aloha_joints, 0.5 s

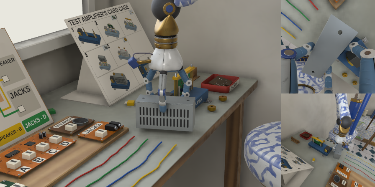R joints 7 21 56 111 -20 58 113, 367 257 83, 0 0 -100, 57 -82 0, 73, tips 0 -43 148, 38 24 147, -38 24 147. Torso joints 407. Camera -462 1105 503, 70 -64 -32, -68 -73 -2
[0.117, 0.360, 0.974, 1.941, -0.352, 1.016, 1.976, 0.51, 0.000, -0.043, 0.148, 0.038, 0.024, 0.147, -0.038, 0.024, 0.147, 0.407]

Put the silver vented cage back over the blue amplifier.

[0.280, 0.232, 1.106, 1.725, -0.218, 1.313, 1.626, 0.41, 0.000, -0.032, 0.146, 0.035, 0.015, 0.146, -0.035, 0.015, 0.146, 0.407]
